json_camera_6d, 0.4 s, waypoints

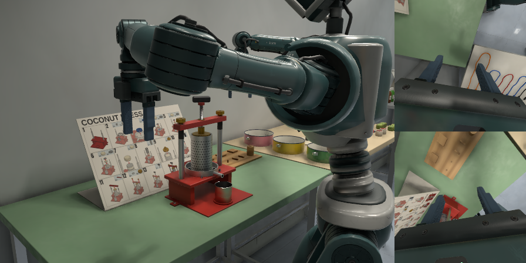R 168 -145 1370, 0 97 24, 100 -2 8, 68. L -132 0 777, 0 97 24, 70 17 -69, 70. Base. Camera 485, 0 -97 -24
{"right": {"position": [0.168, -0.145, 1.370], "rotation": [-0.087, -0.235, 0.968, 0.996, -0.021, 0.084], "gripper": 0.068}, "left": {"position": [-0.132, 0.000, 0.777], "rotation": [0.714, -0.167, 0.680, 0.700, 0.169, -0.694], "gripper": 0.070}, "base": [0.000, 0.000, 0.000]}

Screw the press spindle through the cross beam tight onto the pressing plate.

{"done": true}
